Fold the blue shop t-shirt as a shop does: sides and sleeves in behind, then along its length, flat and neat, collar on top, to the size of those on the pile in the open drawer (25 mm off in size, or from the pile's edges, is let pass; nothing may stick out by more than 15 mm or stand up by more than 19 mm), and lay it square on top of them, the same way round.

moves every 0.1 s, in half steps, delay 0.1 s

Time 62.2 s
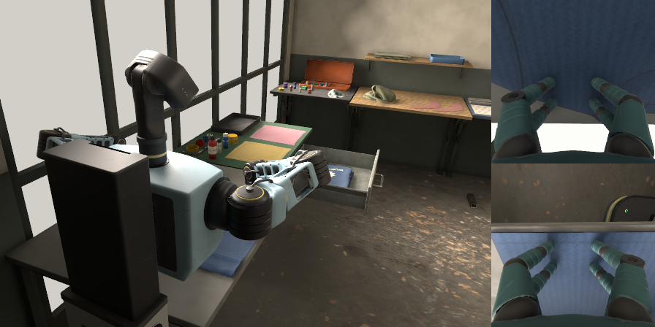C524 R511690538500600500462500407051t518466631i519533631m481533631r481466631e545605477 L373690594500600500462500407051t518534631i519466631m481467631r481533631e351611525

Rt500503500i500496500m500496500r500504500 Lt500497500i500504500m500504500r500496500
R501504496t500507499i500489499m500489499r500511499 L499504494t500493498i500511498m500511498r500489498
R499504494t500514497i500479495m500479495r500521495 Lt500486497i500521495m500521495r500479495
R498504492t500520494i500470490m500470490r500530490 L497504493t500481495i500527492m500527492r500473492
R498502492t500516496i500477492m500477492r500523492 L498502492i500521494
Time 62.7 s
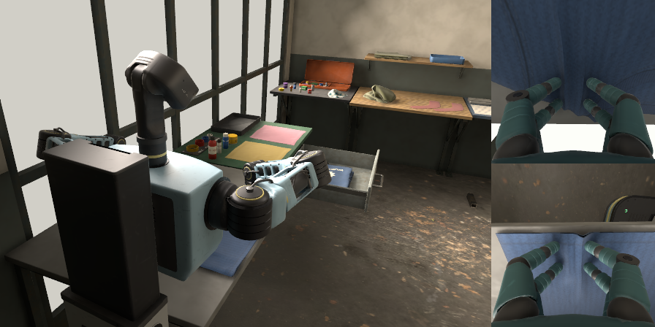C524 R510691538500600500462500407018t518481628i519515627m481515627r481485627e545605476 L373690594500600500463500407020t518520628i519484627m481485627r481516627e351611525

R498500492t500508499i500491498m500491498r500509498 L498500492t500493499i500509498m500509498r500491498
R498498492t500501502i500500502m500497501r500503501 L498498492t500499501i500500501m500501501r500499501
R498500492t500496503i500507504m500504503r500496503 L497498491t500505503i500492504m500494503r500505503
R498500492t500492503i500513505m500510504r500490504 L497500491t500509503i500486505m500488504r500511504
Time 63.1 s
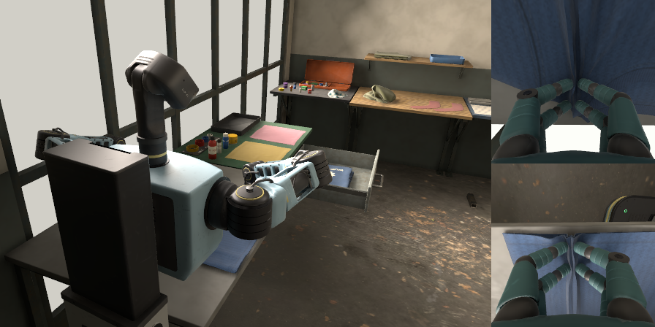C524 R510691537500600500462500407008t518485628i519510627m481512628r481488628e545605476 L373691593500600500463500407008t518515628i519491626m481489627r481511627e350611524

R498502492t500491502i500514504m500512503r500488503 L497500491t500509503i500485505m500487504r500513504
R498502492t500494502i500510503m500510503r500491503 L498502492r500510503
R498504492t500496502i500507502m500507502r500493502 L498504492t500504502i500493502m500493502r500508502
R497506493t500501500i500498500m500498500r500502500 L498506492t500499500i500503500m500503500r500498500
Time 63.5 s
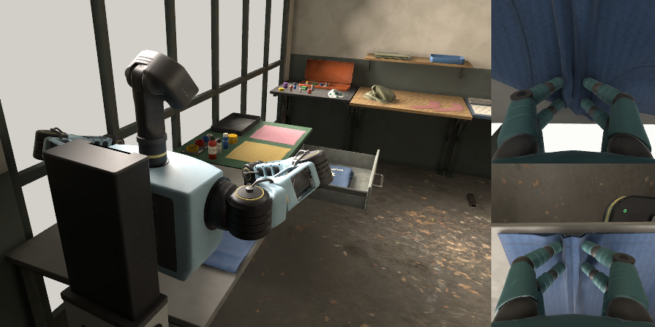C524 R510690536500600500462500407027t518478631i519521631m481521631r481479631e546605476 L372690592500600500463500407028t518522631i519478630m481478631r481521630e349611523

R497506493t500508498i500486496m500486496r500513496 Lt500491498i500515496m500515496r500485496
R498506492t500517493i500474489m500474489r500526489 L498506492t500482493i500528488m500529488r500472488
R498504492t500523489i500466481m500466481r500534481 L497504493t500475488i500536478m500537478r500464478
R497502491t500520490i500472483m500471482r500529482 L498500492t500481491i500528483m500529482r500472483
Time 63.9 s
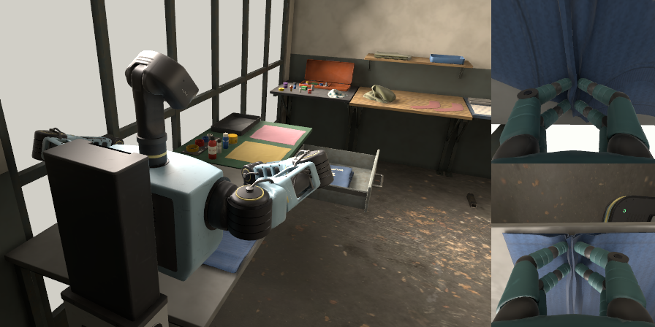C524 R509691535500600500462500407003t518488627i519507626m481510627r481490627e546605476 L372691591500600500463500407001t518511627i519494626m481491627r481509627e348611522

Rt500516494i500478487m500475486r500526486 L498500492t500486494i500521489m500524487r500476487
R497502491t500519491i500474483m500471481r500530481 L497500491t500484493i500523486m500527484r500474484
Ri500473482m500470481 L497502491
R498504492t500521489i500470479m500467478r500533478 L497502491t500479489i500528480m500532478r500469478
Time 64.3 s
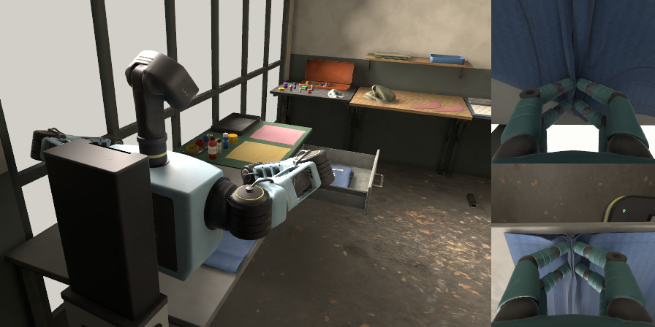C524 R509691534500600500462500407002t518488628i519507627m481509628r481490628e547604475 L372691590500600500462500407001t518511628i519494627m481491628r481508628e348611521

R497504491i500469478m500467477r500533477 L497504491i500530479m500533477r500468477
R497504491t500522488 L497504491t500479488
R498504492m500467476r500534476 Lm500533476r500467477
hold
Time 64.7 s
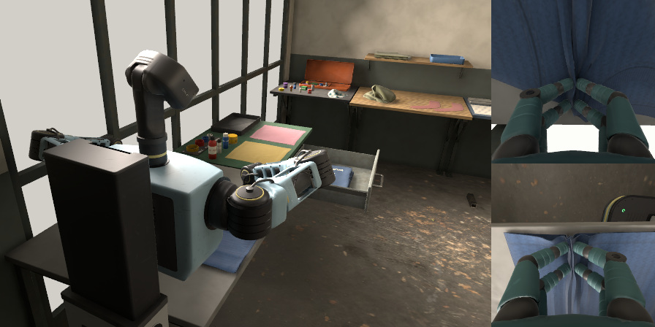C524 R508691533500600500462500407002t518488628i519507627m481509628r481490628e547604475 L371691589500600500462500407001t518511628i519494627m481491628r481508628e347610521

hold
Lt500478488
hold
hold
Li500530478m500534476
Lr500467476
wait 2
R501496496 L499496494
R500486493 L499488494499500502500
R500478493 L497480493
R498472492 L497472493497500501500
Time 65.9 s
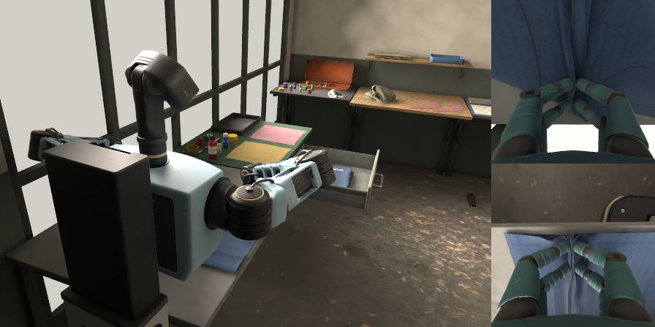C524 R508690533500600500462500407002t518489628i519507627m481509628r481490628e548603474 L371690589500600500462500407001t518511628i519494627m481491628r481508628e346610520

R498468492498500499500 L497468491
R500468490497498501500 L497466491
R498468489 L497466491
R497468486497500501500 L495466489499500502500
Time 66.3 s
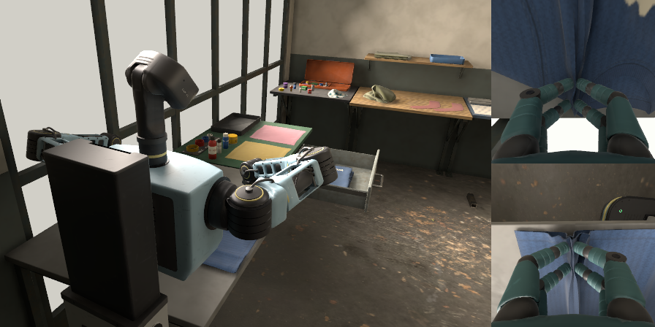C524 R508685532500600499463499407002t518489628i519507627m481509628r481490628e548601473 L370685588500600499462499407001t518511628i519494627m481491628r481508628e345609519

R496468485497500501500 L496466485
R495466482 L495466482496500502500
R493466478497500501500 L493466478
R492464476 L492464476
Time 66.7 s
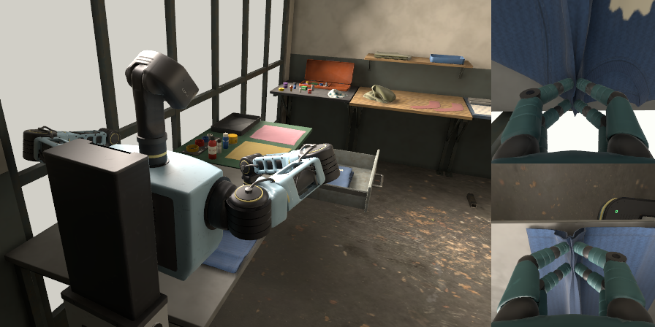C524 R507680530500600498463498407002t518489628i519507627m481509628r481490628e550598472 L369680586499600498462498407001t518511628i519494627m481491628r481508628e343608516

R490466472496500502500 L490464472497500501500
R490464469 L490464469
R489464466496500502500 L489462466496500502500
R487464465 L487462465
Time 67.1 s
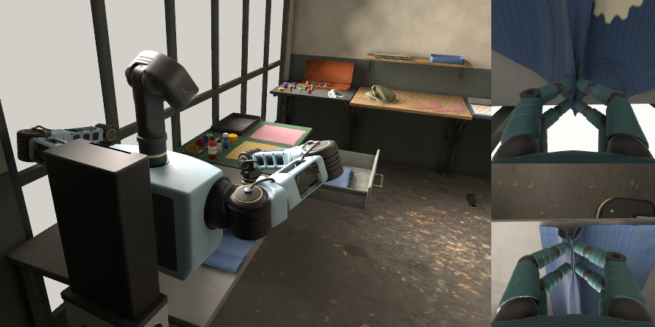C524 R506675526499600496463496407002t518489628i519507627m481509628r481490628e551595470 L368675582498600496462496407001t518511628i519494627m481491628r481508628e341607512

R487464462496500502500 L487462462496500502500
R485464461 L485462461
R486462459496500502500 L485460461497500501500
R485460461 L485460461497500501500
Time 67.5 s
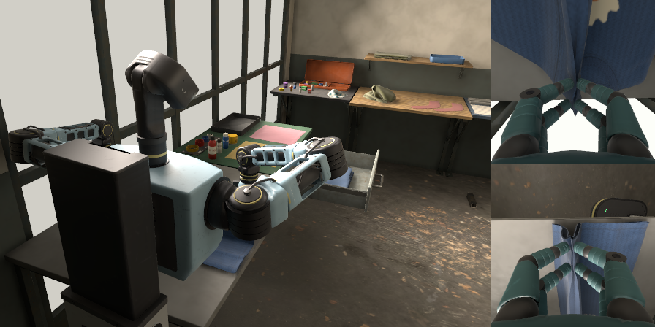C524 R503669520498600495463494407002t518489628i519507627m481509628r481490628e553592467 L366669576497600495463494407001t518511628i519494627m481491628r481508628e338606507

R485460461496500502500 L485460461494500501500
R487462462 L485460461
R488462461 L485460461
R486462459497500501500 L485460461497500501500
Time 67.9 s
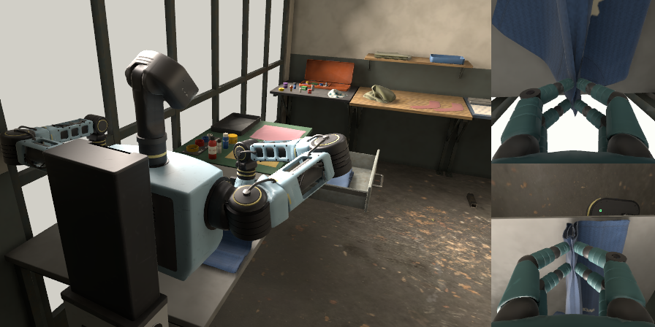C524 R501663514497600493462493408002t518489628i519507627m481509628r481490628e555589464 L363663570497600493463492408001t518511628i519494627m481491628r481508628e335605502

R486460459497500501500 L485460461497500501500
R486460459 L485460461496500502500
R486462459496500502500 L485460461
R485462461e503478485 L485460461e492504473
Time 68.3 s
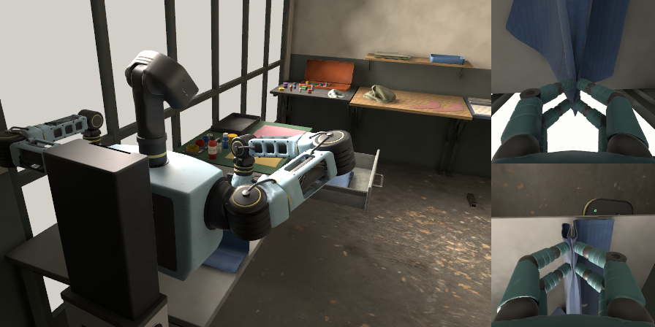C524 R499657508497600492462492408002t518489628i519507627m481509628r481490628e556586462 L361657565497600492463491408001t518511628i519494627m481491628r481508628e334604497

R486464459496500502500e501474484 L486462459497500501500
R486464459e500476486 L486462459
R486464459e502484487 L484464460497500501500
R486464459497500501500e502484487 L485464461
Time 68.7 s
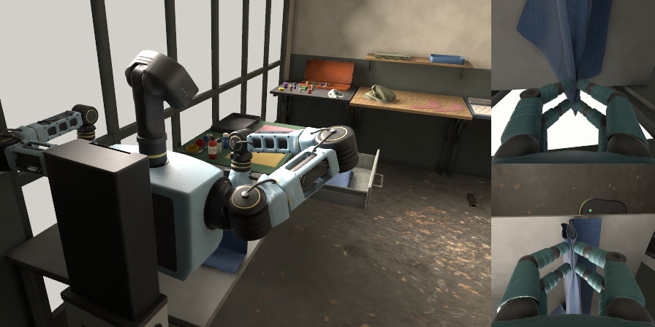C524 R496651502496600491463490408002t518489628i519507627m481509628r481490628e556582459 L358651559496600491463490408001t518511628i519494627m481491628r481508628e332604492

R486466459 L485466461497500501500
R488468461497500501500 L485466461
R487468462497500501500e501492491 L485468461497500501500e495486472
R487470462e502486487 L486468464e496476471
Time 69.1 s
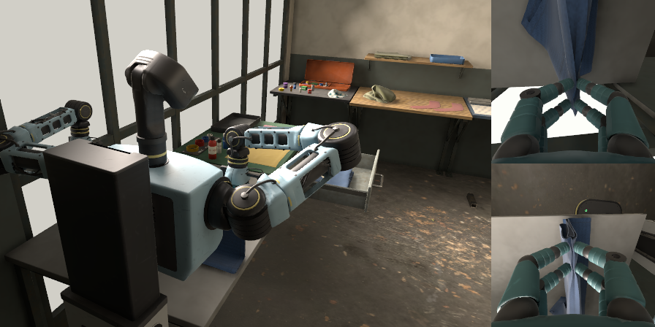C524 R494646496496599490462489408002t518489628i519507627m481509628r481490628e557580456 L356646553496599490463489408001t518511628i519494627m481491628r481508628e331604487

R489470463 L487470465e496470466
R489472463 L487470465i500530478e500466468
R489472466 L487470465499500502500e500470468
R488472468 L488470468e501468469
